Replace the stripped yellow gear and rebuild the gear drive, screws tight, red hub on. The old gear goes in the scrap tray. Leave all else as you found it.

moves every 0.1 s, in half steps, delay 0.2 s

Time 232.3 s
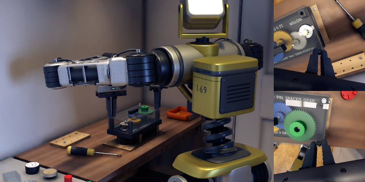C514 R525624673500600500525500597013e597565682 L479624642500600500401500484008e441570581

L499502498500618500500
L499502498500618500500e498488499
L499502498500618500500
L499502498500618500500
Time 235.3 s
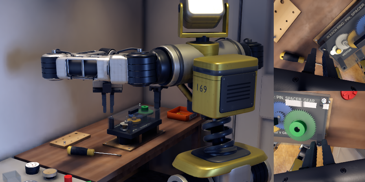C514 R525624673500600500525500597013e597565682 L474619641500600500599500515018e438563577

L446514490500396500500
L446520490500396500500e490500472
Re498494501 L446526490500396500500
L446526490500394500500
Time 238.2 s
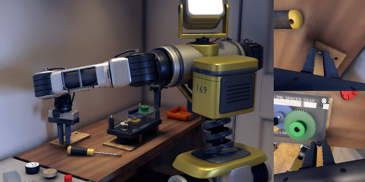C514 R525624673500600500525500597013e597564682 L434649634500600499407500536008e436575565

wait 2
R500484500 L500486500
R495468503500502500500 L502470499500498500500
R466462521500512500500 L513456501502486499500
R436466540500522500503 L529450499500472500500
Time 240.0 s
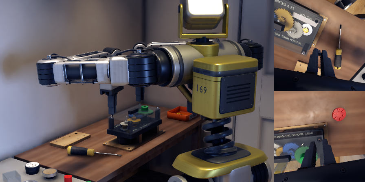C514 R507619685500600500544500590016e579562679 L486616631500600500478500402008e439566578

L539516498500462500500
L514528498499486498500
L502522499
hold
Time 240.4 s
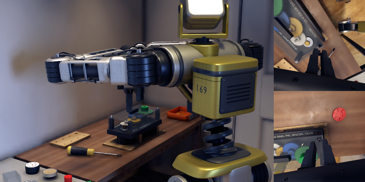C514 R507619685500600500544500590016e579562679 L498617630500600500516500401008e442568584

hold
hold
L500502500
L500506500
L501510502
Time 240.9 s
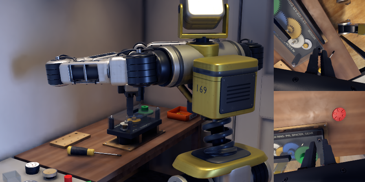C514 R507619685500600500544500590016e579562679 L498619630501600500516500401008e442569584

L501512502
L502512501
L500510500
L500510500
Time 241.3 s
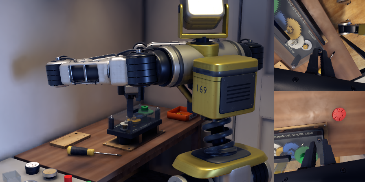C514 R507619685500600500544500590016e579562679 L498621630501600500516500401008e442570584

L500512500
L500510500
L500506500
hold
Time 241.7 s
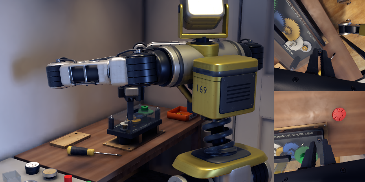C514 R507619685500600500544500590016e579562679 L498624630501600500516500401008e442571584

hold
R500510500500502500497
R498520501
R498524501
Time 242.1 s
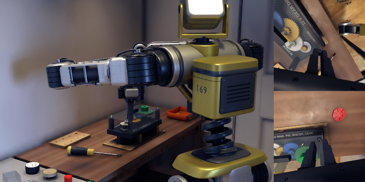C514 R507619685500600500545500589015e579563679 L498624630501600500516500401008e442571584

R500520500
R500512500
R500504500500500500487
hold
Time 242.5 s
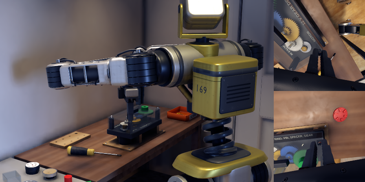C514 R507624685500600500545500589013e579565679 L498624630501600500516500401008e442571584

R500500500500508500500 L500502500500508500500
R500500500500548500500 L500502500500550500500
R500500500500594500500 L500502500500594500500
R500500500500614500500 L500502500500614500500
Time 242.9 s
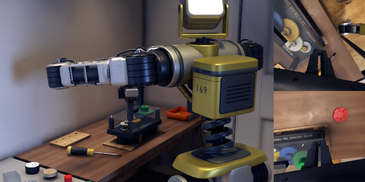C514 R507624685500600500552500586008e579565679 L498624630501600500509500400008e442571584

R500500500500616500500 L500502500500618500500e499484502
R500500500500618500500 L500502500500618500500
R500500500500618500500 L500502500500618500500
R500500500500618500500 L500502500500618500500
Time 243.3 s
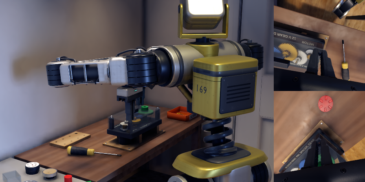C514 R507624685500600500598500518008e579565679 L498624630500600500431500428008e442568584

R500500500500618500500 L500502500500618500500
R500500500500618500500 L500502500500618500500
R500500500500618500500 L498502501500618500500
R500500500500618500500 L498502501500618500500e498488499
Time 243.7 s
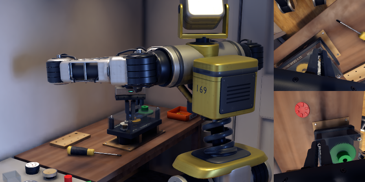C514 R507624685500600500575500434008e579566679 L498624630500600499400500509008e442567585

R500500500500618500500 L498502501500618500500
R500500500500618500500 L498502501500618500500
R500500500500618500500 L498502501500618500500
R500500500500618500500 L498502501500618500500
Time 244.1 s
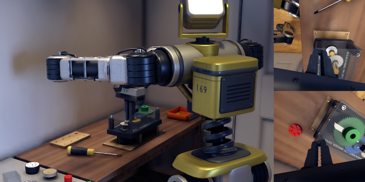C514 R507624685500600500495500400008e579567679 L498624630500600500445500583008e442565585

R500500500500618500500 L499502502500618500500
R500500500500618500500 L499502502500616500500
R500500500500618500500 L499502502500616500500e501490502
R500500500500618500500 L501502502500618500500
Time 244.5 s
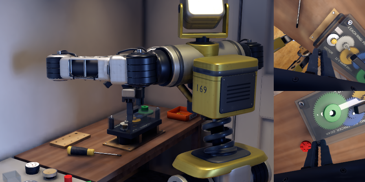C514 R507624685500600500419500441008e579568679 L498624630500600500531500595008e442564585

R500500500500618500500e498498501 L501502502500618500500
R500500500500618500500 L501502502500618500500
R500500500500616500500 L501502502500618500500
R500500500500616500500 L501502502500618500500
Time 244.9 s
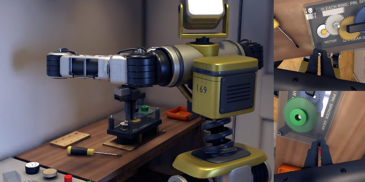C514 R507624685500600500404500527008e579568679 L498624630500600500593500536008e442563585

R500500500500610500500 L501502502500610500500
R500500500500570500500 L501502502500568500500e501492502
L501502502500524500500
hold
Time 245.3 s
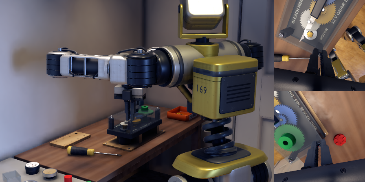C514 R507624685500600500454500589008e579569678 L498624630500600500590500456008e442562585

hold
L500500500500500500500
hold
hold
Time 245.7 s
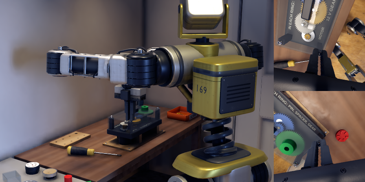C514 R507624685500600500457500591008e579569678 L498624630500600500587500451008e442561585

hold
R500500500500500500510 L500500500500500500510
R500500500500500500505 L500500500500500500505
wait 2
R500500500500498500500 L500500500500496500500
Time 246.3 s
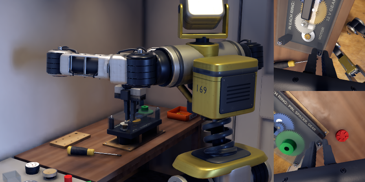C514 R507624685500600500457500591013e579569679 L498624630500600500587500451013e442561585

R500500500500460500500 L500500500500458500500
R500500500500412500500 L500500500502412499500
R500500500500388500500 L500500500502388499500
R500500500500384500500 L500500500500382500500
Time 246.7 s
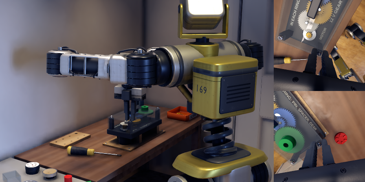C514 R507624685500600500431500572013e579569679 L498624630500600500598500483013e442562585

R500500500500382500500 L498500501498382501500
R500500500500382500500 L500500500500382500500e500502500
R500500500500382500500 L500500500500382500500
R500500500500382500500 L500500500500382500500
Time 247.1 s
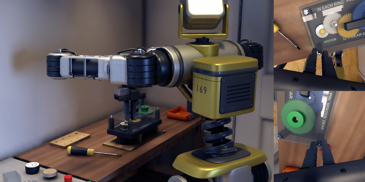C514 R507624685500600500400500491013e579568679 L498624630500600500575500566013e442563585

R500500500500382500500 L500500500500382500500
R498498501500382500500 L500500500500384500500e500502500
R500500500500382500500 L500500500502384499500
R500500500500382500500 L500498500502382499500
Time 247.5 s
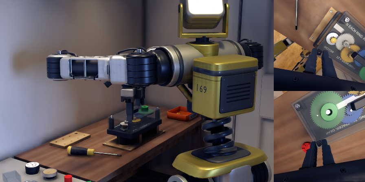C514 R507624685500600500445500417013e579567679 L498624630500600499496501600013e442565585

R500500500500382500500 L500500500500382500500
R500500500500382500500 L500500500500382500500
R500500500500382500500 L500500500500382500500e500500500
R500500500500384500500 L500500500500382500500
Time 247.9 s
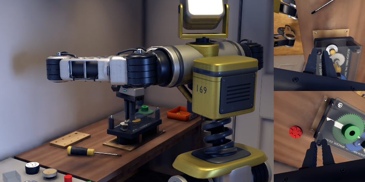C514 R507624685500600500531500405013e579566679 L498624630500600500419500559013e442566585

R500500500500384500500 L500500500500382500500
R500500500500382500500 L500502500500382500500
R500500500500382500500 L500500500500382500500
R500500500499382498500 L502500499500382500500
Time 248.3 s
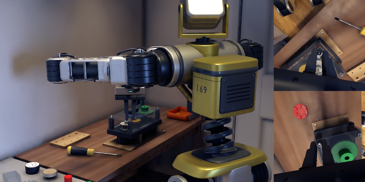C514 R507624685500600500593500464013e579565679 L498624630500600500404500474013e442567584

R500500500499382498500 L500500500500382500500
R500500500500382500500 L500500500500382500500e500504500
R500500500500382500500 L500500500500382500500
R500500500500386500487 L500500500500386500487
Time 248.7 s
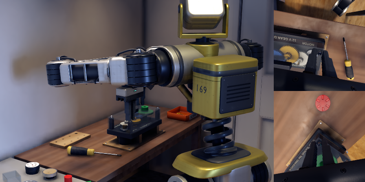C514 R507624685500600500586500551013e579565679 L498624630500600500461500408013e442569584

R500500500500422500500 L500500500500422500500
R500500500500468500500 L500500500500470500500
hold
R500500500500504500500 L500500500500504500500
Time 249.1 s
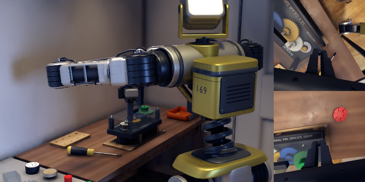C514 R507624685500600500545500590008e579565679 L498624630500600500517500401008e442571584

R500500500500542500500 L500500500500540500500
R500500500500588500500 L500500500500588500500
R500500500500612500500 L500500500500612500500
R500500500500616500500 L500500500500616500500e498486501
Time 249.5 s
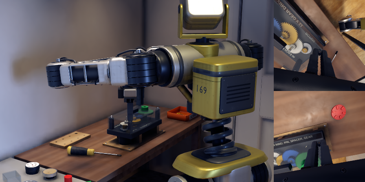C514 R507624685500600500571500570008e579565679 L498624630500600500484500401008e442570584

R500500500500618500500 L500500500500618500500
R500500500500618500500 L500500500500618500500
R500500500500618500500 L500500500500618500500
R500500500500618500500 L500500500500618500500
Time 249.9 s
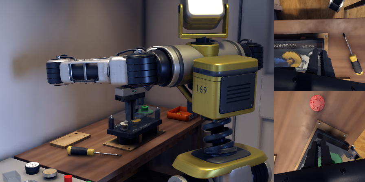C514 R507624685500600500599500489008e579566679 L498624630500600500413500451008e442568584

R500500500501618502500 L500500500500618500500
R500500500501618502500 L500500500500618500500e498486501
R500500500500618500500 L500500500500618500500
R500500500500618500500 L500500500500618500500
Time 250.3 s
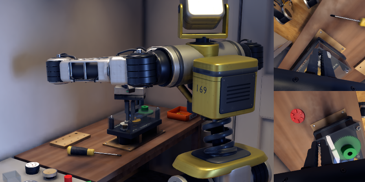C514 R507624685500600500553500415008e579566679 L498624630500600500407500537008e442566585

R500500500500618500500 L500500500500618500500
R500500500500618500500 L500500500500618500500
R500500500500618500500 L500500500500618500500
R500500500500618500500e498496501 L500500500500618500500
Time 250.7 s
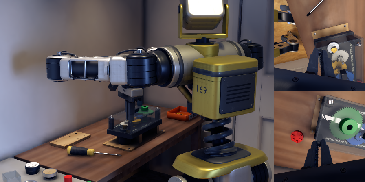C514 R507624685500600500467500406008e579567679 L498624630500600500471500596008e442565585

R500500500500618500500 L500500500500618500500
R500500500500618500500 L500500500500618500500e501486502
R500500500500618500500 L500500500500618500500
R500500500500618500500 L500500500500616500500
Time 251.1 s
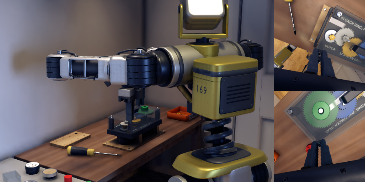C514 R507624685500600500406500467008e579567679 L498624630500600500557500582008e442563585

R500500500500618500500 L500500500500616500500
R500500500500616500500 L500500500500618500500
R500500500500616500500 L500500500500618500500
R500500500500616500500 L500500500500614500500
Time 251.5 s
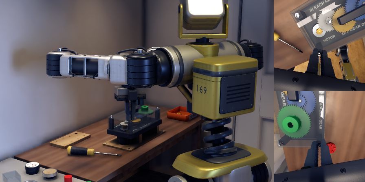C514 R507624685500600500415500553008e579568679 L498624630500600500600500507008e442562585

R500500500500578500500 L500500500500578500500
R500500500500530500500 L500500500500532500500
hold
hold
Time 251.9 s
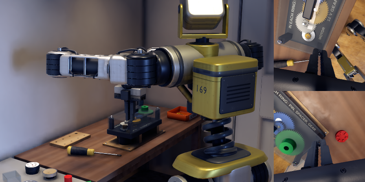C514 R507624685500600500458500591008e579569679 L498624630500600500588500452008e442562585

R500500500500500500510 L500500500500500500510
R500500500500500500505 L500500500500500500505
R500500500500496500500 L500500500500496500500
R500500500500460500500 L500500500500458500500e500496500
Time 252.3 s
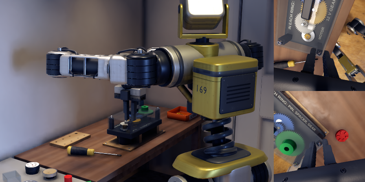C514 R507624685500600500458500591013e579569679 L498624630500600500587500451013e442562585

R500500500500412500500 L500500500500412500500
R500500500500388500500 L500500500500388500500
R500500500500384500500 L500500500500384500500
R500500500500382500500 L498500501500382500500e500502500
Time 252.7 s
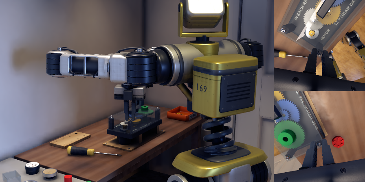C514 R507624685500600500417500555013e579568679 L498624630500600500600500505013e442562585

R500500500500382500500 L500500500500382500500
R500500500500382500500 L500498500500382500500
R500498500500382500500 L500498500500382500500
R500498500500382500500 L500500500500382500500
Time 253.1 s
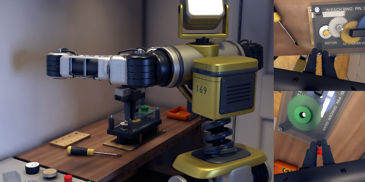C514 R507624685500600500405500470013e579568679 L498624630500600500559500581013e442563585

R498500501500382500500 L500500500500382500500
R500500500500382500500 L500500500500382500500e500500500
R500500500500382500500 L500500500500382500500
R500500500500382500500 L500500500500382500500
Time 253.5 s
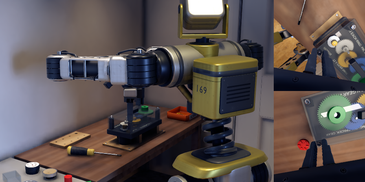C514 R507624685500600500465500406013e579567679 L498624630500600500473500596013e442565585

R500502500500382500500 L500500500500382500500
R500500500500382500500 L500500500500382500500
R500500500500382500500 L500500500500382500500
R500500500500382500500 L500500500501382502500e500504500
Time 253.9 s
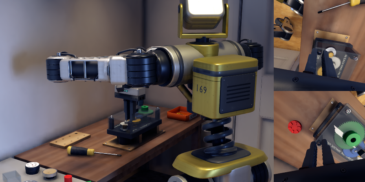C514 R507624685500600500551500414013e579566679 L498624630500600499408501539013e442566585

R500500500500382500500 L500500500501384502500
R500500500500384500500 L502500499500384500500
R500500500500384500500 L500500500500382500500
R500500500500382500500 L500500500500382500500e500502500
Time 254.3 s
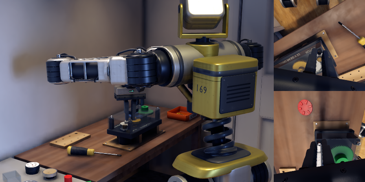C514 R507624685500600500599500486013e579565679 L498624630500600500412500453013e442568584

R500500500500382500500 L501500502500382500500
R500500500500382500500 L500500500500382500500
R500498500500384500487 L500500500500386500487
R500500500500422500500 L500500500500422500500
